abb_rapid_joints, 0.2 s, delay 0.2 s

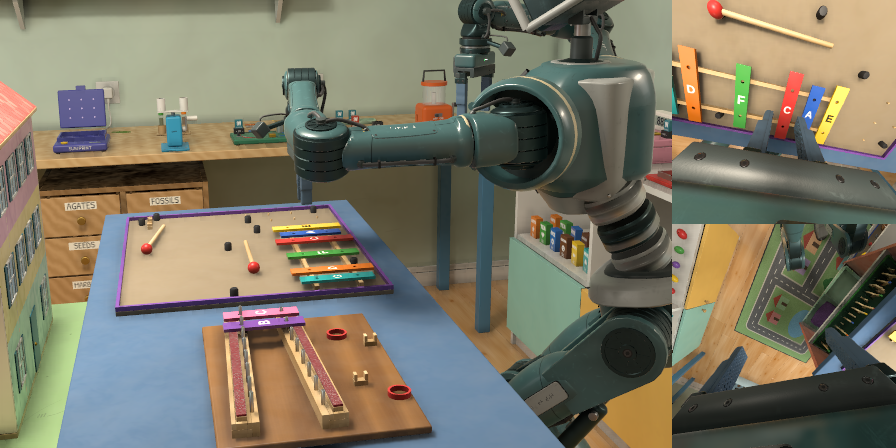R joints 138 59 -110 120 -59 98 -121, 339 -241 228, 0 0 -100, 0 100 0, 110. L joints 86 45 -74 98 -91 103 97, 476 212 112, 0 0 -100, 70 -72 0, 31. Torso joints 248. Base. Camera -480 1554 505, 53 -80 -26, -84 -55 -2
T_ROB_R: MoveAbsJ [137.6,59.4,-109.6,120.5,-58.9,97.5,-121.0], vmax, fine, tool0;
T_ROB_R: g_MoveTo 110.0;
T_ROB_L: MoveAbsJ [86.1,44.5,-74.4,97.9,-90.9,103.2,97.0], vmax, fine, tool0;
T_ROB_L: g_MoveTo 30.8;
Set_torso [247.8];
Set_base [0.0,0.0,0.0];

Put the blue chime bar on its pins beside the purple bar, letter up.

T_ROB_L: MoveAbsJ [85.9,34.8,-76.8,89.8,-93.4,100.5,98.4], vmax, fine, tool0;
Set_base [0.1,-0.1,0.0];
